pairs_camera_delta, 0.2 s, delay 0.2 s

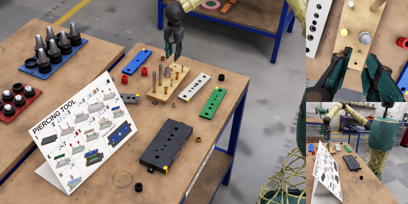R 97 -228 2076, 1 73 68, -88 -31 35, 30. Base. Camera 1387, 0 -73 -68

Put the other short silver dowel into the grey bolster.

position x=+1 y=+35 z=+61 rotation rx=+0.6 ry=+0.0 rz=+0.1 | base forward=+0 left=+0 turn_left=+0.0
